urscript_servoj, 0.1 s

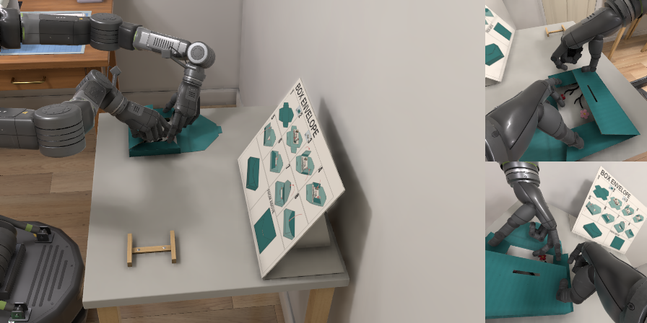R joints 109 15 -107 109 -134 82 -64, 531 17 45, 17 11 -98, 97 -19 15, 21, tips 16 22 107, 17 72 108, 6 43 74, -10 40 66, -22 39 60. L joints 91 19 -80 43 118 -92 -45, 565 112 25, -51 4 -86, -16 98 14, 96, tips 16 13 123, 24 -129 111, 4 -71 125, -10 -40 66, -21 -39 60. Torso joints 173. Base. Camera 704 -1261 1042, 5 76 -64, 100 -3 4
servoj([1.8938, 0.2655, -1.8624, 1.8940, -2.3337, 1.4253, -1.1227]) # right
rq_move(200) # right
set_thumb([0.016, 0.022, 0.107]) # right
set_index([0.017, 0.072, 0.108]) # right
set_middle([0.006, 0.043, 0.074]) # right
set_ring([-0.010, 0.040, 0.066]) # right
set_little([-0.022, 0.039, 0.060]) # right
servoj([1.5868, 0.3321, -1.3957, 0.7495, 2.0663, -1.6118, -0.7918]) # left
rq_move(0) # left
set_thumb([0.016, 0.013, 0.123]) # left
set_index([0.024, -0.129, 0.111]) # left
set_middle([0.004, -0.071, 0.125]) # left
set_ring([-0.010, -0.040, 0.066]) # left
set_little([-0.021, -0.039, 0.060]) # left
set_torso([0.173])
set_base([0.000, 0.000, 0.0000])

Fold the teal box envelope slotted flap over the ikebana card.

servoj([1.8628, 0.2698, -1.8848, 1.8840, -2.4016, 1.4031, -1.0842]) # right
rq_move(201) # right
set_thumb([0.017, 0.022, 0.107]) # right
set_index([0.016, 0.072, 0.108]) # right
set_middle([0.006, 0.044, 0.074]) # right
set_ring([-0.010, 0.040, 0.065]) # right
set_little([-0.021, 0.039, 0.059]) # right
servoj([1.5840, 0.3330, -1.3980, 0.7484, 2.0638, -1.6107, -0.7917]) # left
set_thumb([0.015, 0.012, 0.123]) # left
set_index([0.024, -0.129, 0.112]) # left
set_middle([0.004, -0.073, 0.126]) # left
set_little([-0.022, -0.040, 0.059]) # left
set_base([0.000, 0.000, -0.0003])
